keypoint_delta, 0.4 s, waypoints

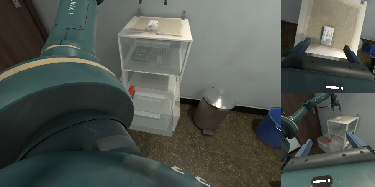R 344 122 93, -58 7 81, 80 -13 58, 110. L 58 106 733, 11 86 49, 98 0 -21, 110. Camera 681, 0 70 71, 100 0 0

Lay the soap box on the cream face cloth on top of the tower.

done
